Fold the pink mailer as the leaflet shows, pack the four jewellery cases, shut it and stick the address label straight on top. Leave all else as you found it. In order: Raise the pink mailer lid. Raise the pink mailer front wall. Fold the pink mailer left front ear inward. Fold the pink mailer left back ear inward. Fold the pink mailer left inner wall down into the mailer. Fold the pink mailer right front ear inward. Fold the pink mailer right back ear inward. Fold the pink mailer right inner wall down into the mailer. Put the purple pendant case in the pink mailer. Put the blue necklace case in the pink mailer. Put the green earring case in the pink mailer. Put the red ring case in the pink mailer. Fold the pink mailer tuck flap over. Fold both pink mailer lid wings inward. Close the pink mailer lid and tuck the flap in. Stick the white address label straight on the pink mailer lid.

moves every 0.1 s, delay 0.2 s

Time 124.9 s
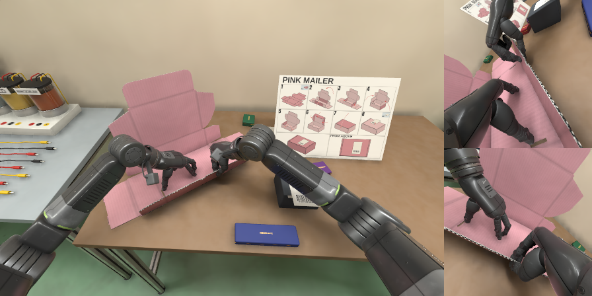C544 R494625354480598494448495585000t517528623i521539621m506542621r490543556l478542551e579603296 L463634350501600503419502441096t515511623i523400626m507396625r490460565l478461559e397608278 E500542

L500488502
hold
hold
hold
hold
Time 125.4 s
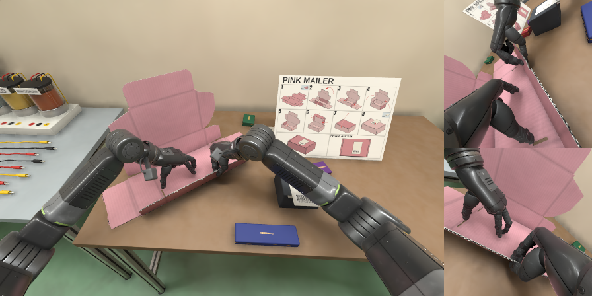C544 R494625354480598494448495585000t516527623i521539621m505542621r490543556l478542551e579603296 L463630349501600501419501441096t515510623i523400626m507396625r490460566l479461559e397607279 E500542

hold
L501501503
L500502504
hold
L500501503
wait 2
L494500508499492500500t500497501i500499499m500503500
L489500514499485500500
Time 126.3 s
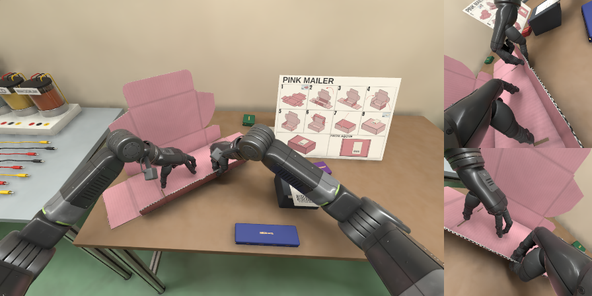C544 R494625354480598494448495585000t516527623i521539621m505542621r490543556l478542551e579603296 L463630350501600501419501441096t515510623i523400626m507396625r490460566l479461559e397607280 E500542

L488505515500485500500t500498501
L491511511500489500500
L495513507
L498512504
L500512502
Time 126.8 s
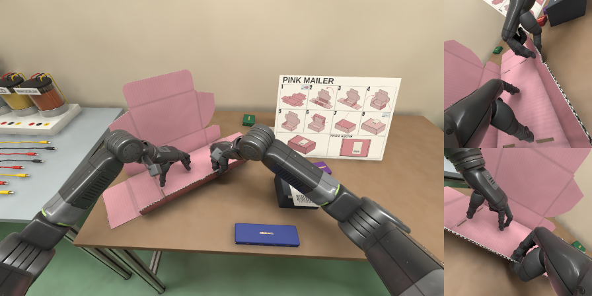C544 R494625354480598494448495585000t516527623i521539621m505542621r490543556l478542551e579603296 L459631354501600501430501429092t515508624i523403627m507399625r490460566l479461559e397607279 E500542

L501512501t500499500i501494498m500501500
Lt500493502i500497499m500503501r500500499l500500499
L500511501t500486503i500499500m500506501r500500497l500500497
Lm500505501
Lt501488503r500500497l501500497
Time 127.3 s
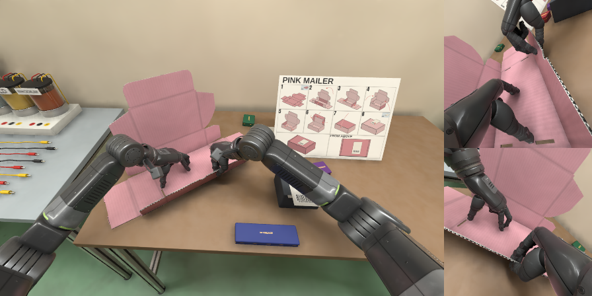C543 R494625354480598494448495585000t516527623i521539621m505542621r490543556l478542551e579603296 L458634355501600503432503426092t514509624i523403627m506400625r490460566l479461559e397609278 E500542

Lt501489502m500504501r500500497
L500501503500500500500l500500498
Lr499500497l500500498
hold
Lr500499497l500499498
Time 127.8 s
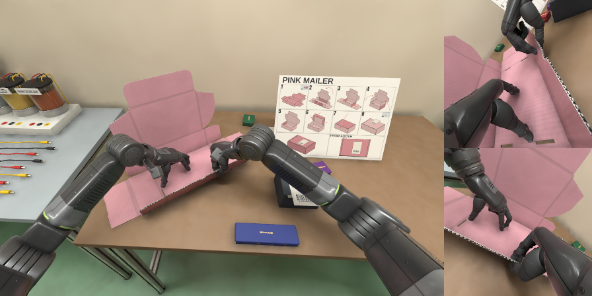C543 R494625354480598494448495585000t516527623i521539621m505542621r490543556l478542551e579603296 L458634355501600503432503426089t515506625i523403627m506401625r491460561l479460555e397608278 E500542

Ll500499498
L500501502500500500500r500499498
Lr500499498l500499498
hold
Lr499499499l500499499
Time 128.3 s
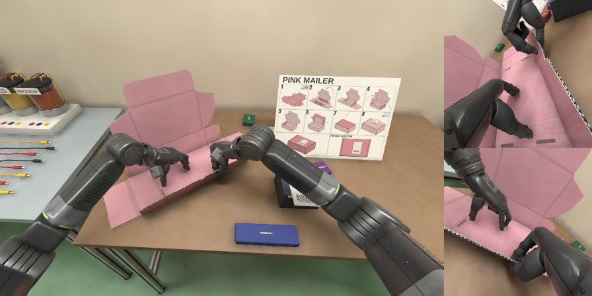C544 R494625354480598494448495585000t516527623i521539621m505542621r490543556l478542551e579603296 L458633355501600502432502426084t515502625i523403627m506404626r490459558l479459552e397608278 E500542

L500501502500500500500r499498499
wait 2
Li500501500
hold
R502522499 Lt500499500i500499500m500499500r500501501l500501501
R501521501497499498500 Lt500505499i501495499m500496500r500501502l500500503
R500519502497498498500 Lt500510498i501493498m500493499r500502505l500501505
R500517503497497498500 Lt500511498m500493500r500502508l501502505
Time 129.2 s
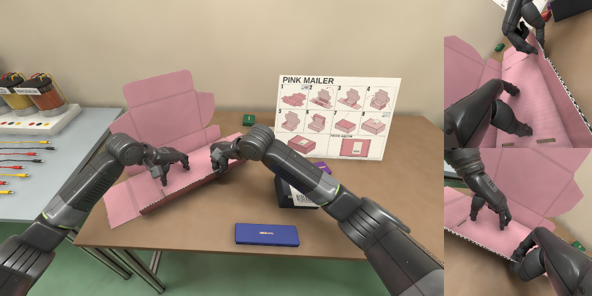C544 R494625354480598494448495585000t516527623i521539621m505541621r490543556l478542551e579603296 L458633355500600502432502426082t515499626i523402627m506403626r490457556l478459551e397608278 E500542

R499516504497497497500 Lt500509498i500497499m500496500
R499515505498497498500 Lt500504499r500501505l500500502
R499516506498497498500 Lt499500500r500500502l500500502
R499518506499497498500 Lt500499500
R500520506
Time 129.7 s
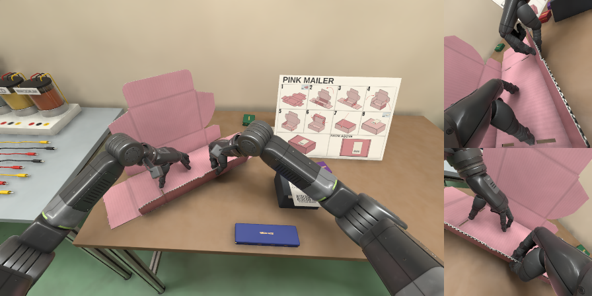C544 R493625355481598491444497582000t517527623i521538621m505539621r490543556l478542551e578602297 L458633355500600502432502426096t515512623i524398626m506396626r490460565l478460557e397608278 E500542

R501523505 Ll501500501
R501523503499500499500
R501519502
L501501501499500500500
L501501500498500500500
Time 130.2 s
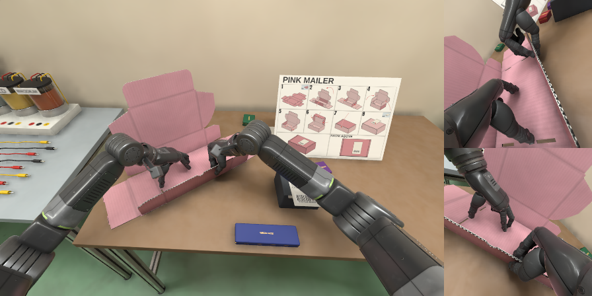C544 R492626356482598490441497581000t518526623i520538621m505538619r490543556l478542551e576601298 L458633355500600502432502426096t515511623i524398625m506396626r490460566l479460559e397608277 E500542

L501497501
L500490502
L500489502
hold
hold
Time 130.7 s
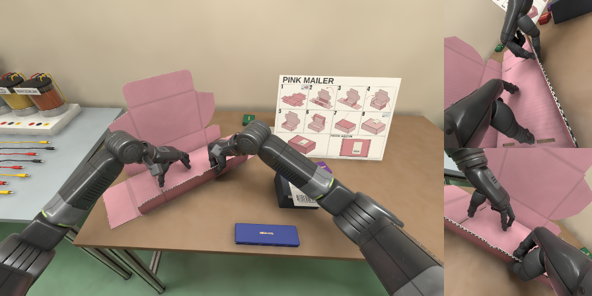C544 R492626356482598490441497581000t518526623i520538621m505538619r490543556l478542551e576601298 L458631354500600501433501426096t515511623i524398625m506396626r490460566l479460559e397608278 E500542

hold
L500507504t500498501i500501500m500502500
L500513506500499500500i500501500
L500515506i500499500
L499512504
L499511503
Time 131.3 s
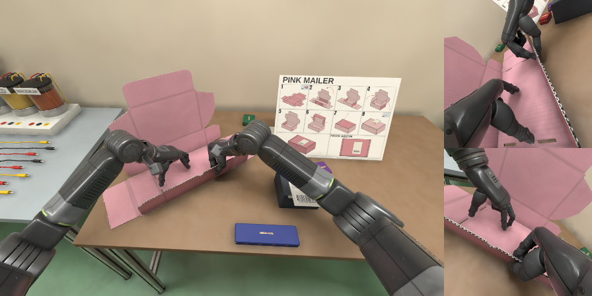C544 R492626356482598490441497581000t518526623i520538621m505538619r490543556l478542551e576601298 L458632355500600501433501426095t515510624i523402627m506397626r490460566l479460559e398608279 E500542

L499513502
R501516503 L499513502m499499500
R500515504499499499500 Lt500496501m499501500
R499515505 Lt500491502i500501500m499503501r500500498l500500499
R499515505 L498513501t500486503i500503501m499505501r500500497l500500497
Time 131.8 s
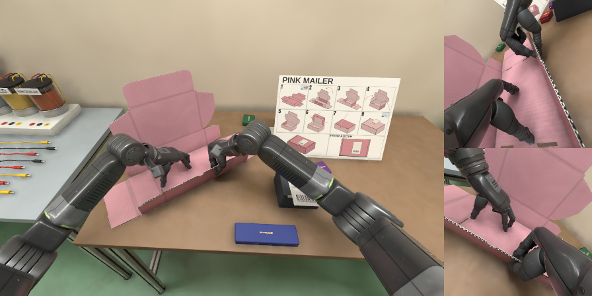C543 R492627357482598490441497581000t518526623i520538621m505538620r490543556l478542551e576602299 L458634357501600503433503426096t515511624i524399626m507399625r490460566l479460559e398609279 E500542

R499515505 Lt500487503m499503501
R499516505 Lt500490503i500501500m499502501r500500497l501499498
R499517505 Lt500492502i500500499m499501501r500500497l501499498
Lt500494502i500499500l500499498
R500518503 Lm500500501r500499499l500500499
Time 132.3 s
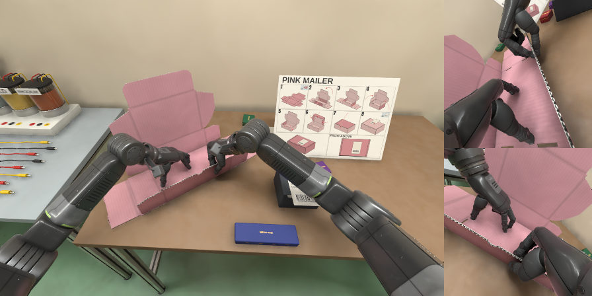C543 R491626358482598489440498580000t518526623i520538621m505538619r490543556l478542551e575601300 L458634357501600503433503426095t515510624i523401626m507400624r490460563l479460556e398608279 E500542

Lt500495501i500497499l500501501
Lt500492502i500499500m499501501
hold
Lt500493502m499500501
L498509501t500494502i500499500
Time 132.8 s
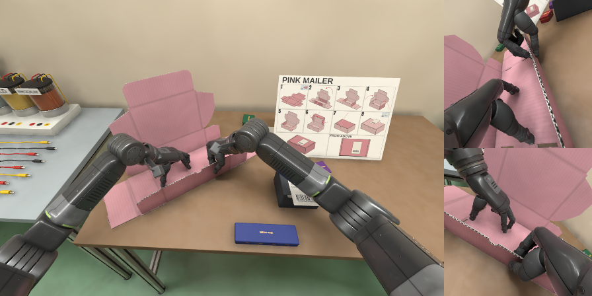C543 R491626359482598489440498580000t518527623i521538621m505538619r490543556l478542551e574601300 L458634357501600503433503426096t515511623i523400626m507400624r490459561l478460555e398609279 E500542

L498503501t500497501i500498499m499498501r500500502l501500502
L498496501t499500500i500496499m500496501r500501504l500500502
L499489501t500502500i500495499m500496501r500501505
L499486502m500497500r500500502l500500502
L500491501r500500502
Lr500500501
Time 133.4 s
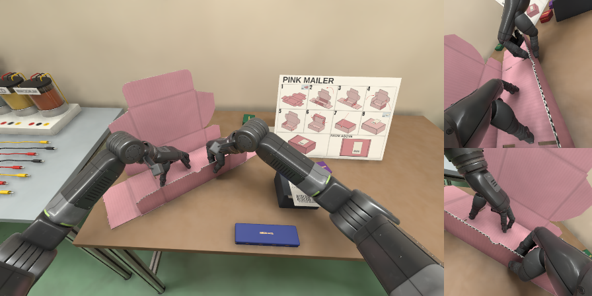C544 R491626358482598489440498580000t518527623i521539621m505538620r490543556l478542551e575601299 L458632356500600501433501426096t515510624i523398625m507396625r490460565l478460557e398608279 E500542

hold
Ll500501501
L499499501499499500500t500494501i500506501m500503500
L493493496499492498500t500488501i500511501m500509500
R503517499 L487487490498485497500t500486500i500514500m500512500
L483484485498481497500t500488500i500511500m500512500
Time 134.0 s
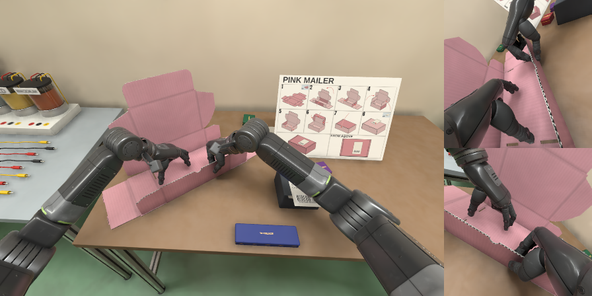C544 R491626358482598489440498580000t518527623i521539621m505538620r490543556l478542551e575601299 L458629355501600501434501425095t515508624i523399625m507396625r490460566l478461560e397607279 E500542

R503517498 L482482485498480497500t500488500i500511500m500512500
L482482485497480497500t500488500i500512500m500512500
L482482485497481497500t500495500i500505500m500512500
L483483485498481498500t500497500i500505500m500505500
L483483484498480499500t500501500i500501500m499500500
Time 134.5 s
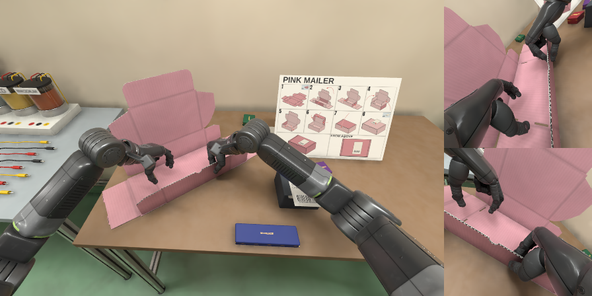C544 R491626358482598490440497580000t518527623i521539621m505538620r490543556l478542551e576601298 L450621347507600499462502408054t515487624i523420625m507416625r490460566l478461560e391606273 E500542

L484484483499480499500t500491499i500506499m500503499r500500499l501499499
L485484482499480500500t500499500i500501500m500502500l501500500
L489488479499480500500t500494500i500503500m500504500
L496490476499480500500t500502500i500498500m500500501
L508497470499480500500
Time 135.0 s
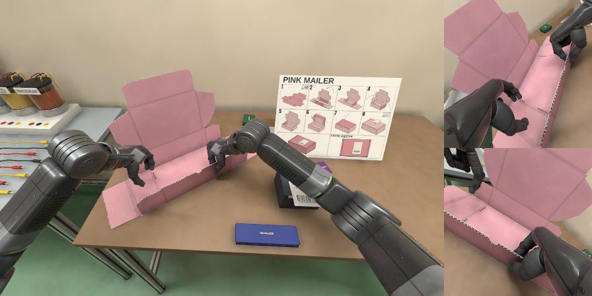C544 R492626358482598490440497580000t518527623i521539621m505538620r490543556l478542551e576601298 L441612338509600501495501400046t515483624i523423625m506422625r490460566l479461559e386605267 E500542

L517502467499482501500e506502507
L515503477499488501500e503498507
L507501491e500496505
hold
hold
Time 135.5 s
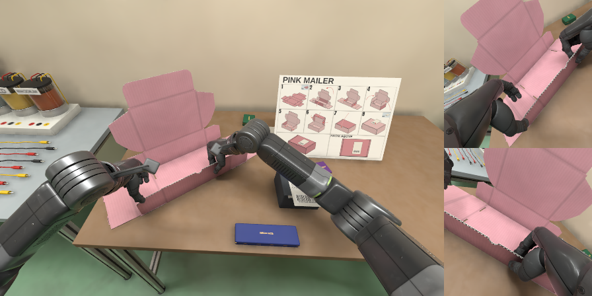C544 R491626358482598490440497580000t518527623i521539621m505538620r490543556l478542551e576601299 L445611325508600503522501403047t515484624i523422625m506422626r490460566l479461560e387605268 E500542

hold
L501501502
hold
L502502502
hold
L501501502
hold
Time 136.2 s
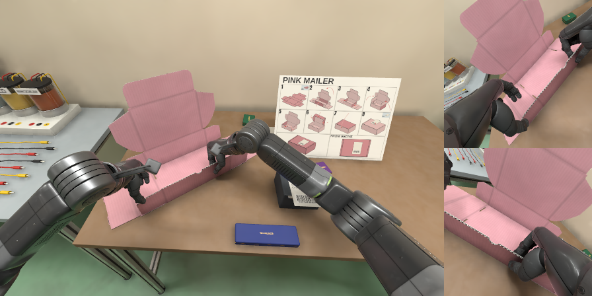C544 R491627358482598490440497580000t518527623i521539621m505538620r490543556l478542551e576601299 L445612324508600503523501403047t515484624i523422625m506422626r490460566l479461560e387605269 E500542

hold
L499512503
L499524504
L498532504
L497529507
L490519518500498500500
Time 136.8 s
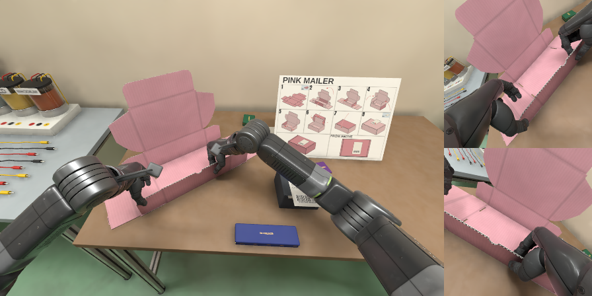C544 R491627358482598490440497580000t518527623i521539621m505538620r490543556l478542551e576601299 L445616325508600502523500403047t515484624i523422625m506422626r490460566l479461560e387606266 E500542

L485509529500496500500
L486502534502495500500
L493499535504495501500
L502499533504496501500t499498501
L510499531503497501500t499497501
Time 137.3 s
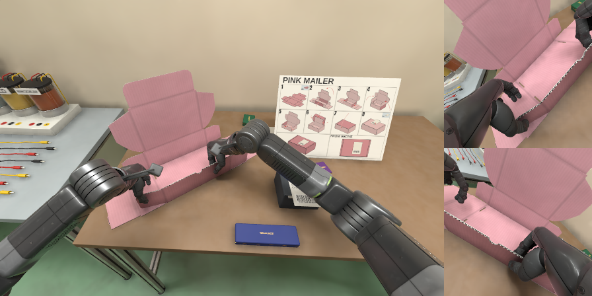C544 R492627358482598490440497580000t518527623i521539621m505538620r490543556l478542551e576601299 L441624332508600503526500403049t515486624i523422625m506422626r490460566l479461560e386608263 E500542

L516499527t500496500
L520499523t501495500
L522500518500500500500
L524501514498500500500
L526502509497500499500
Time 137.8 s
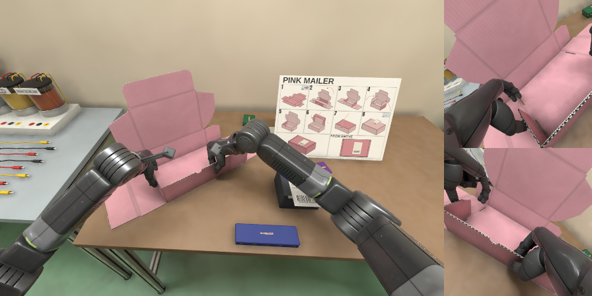C544 R491627358482598490440497580000t518527623i521539621m505538620r490543556l478542551e576601299 L445624347507599508531505405048t514485625i523422625m506422626r490460566l479461560e395610273 E500542

L528502504496500499500
L526502499t502499499e517502513
L521501495t502500499
L513500496
L506497499t501502500
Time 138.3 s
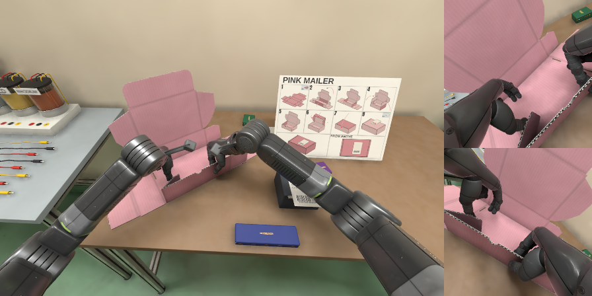C544 R491627357482598490440497580000t518527623i521539621m505538620r490543556l478542551e576601298 L457624350508600503531501405044t514481625i523422625m506422626r490460566l479461560e405611281 E500542

L501486502t501503500
L499473501
L490467498501500499500t500504501
L480471493503500499500
L463485486506500499500
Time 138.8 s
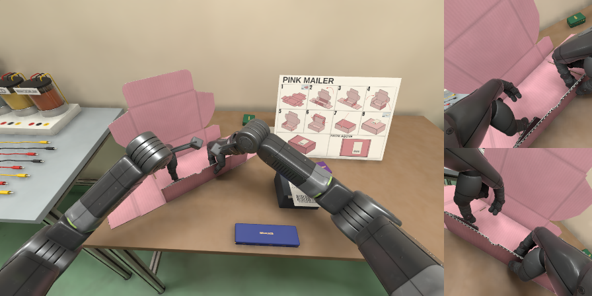C544 R491626357482598490440497580000t518527623i521539621m505538620r490543556l478542551e576601298 L460618348508600504531501405046t516483624i523422625m506422626r490460566l479461560e408610284 E500542

L451498480509500500500t499499500
L444506477510500500500e442495438
L445507477510500499500
L446511480510500499500
L446516483510501499500e451461422
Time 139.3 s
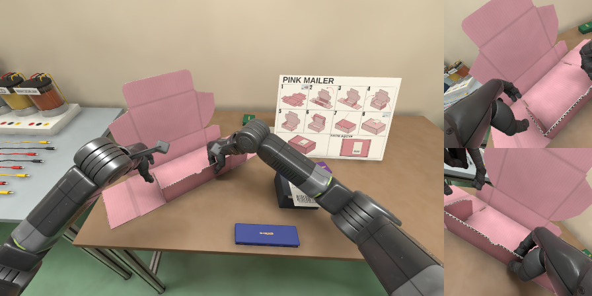C544 R491626357482598490440497580000t518527623i521539621m505538620r490543556l478542551e575601298 L445611342509599514531510405048t515485625i523422625m506422626r490460566l479461560e390608270 E500542

L451522489508501499500e459454431
L457525494507501499500
L470521498505501500500
L486511500
hold
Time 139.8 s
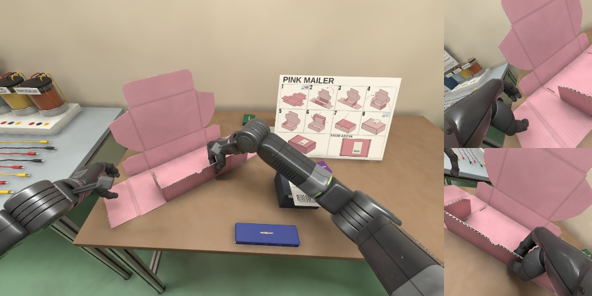C544 R492626358482598490440497580000t518527623i521539621m505538620r490543556l478542551e576601299 L419618333511595529530525408047t515484625i523422625m506422626r490460566l479461560e369591236 E500542

hold
hold
L494505516501500498500
L488510531502501496500
L485513541503501495500
